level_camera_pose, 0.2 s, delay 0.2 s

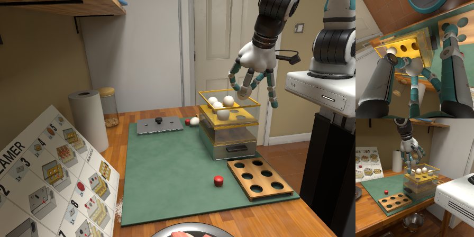R 202 193 693, -12 90 41, -89 8 -44, 34, tips 0 -26 146, 95 -31 143, 14 20 146, -15 20 147, -89 -29 145. Base. Camera 459, -2 38 92, 100 4 0
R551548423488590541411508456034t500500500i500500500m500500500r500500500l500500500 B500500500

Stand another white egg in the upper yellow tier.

R551551431488592538428518433019t500511495i505498496m495493496r506490495
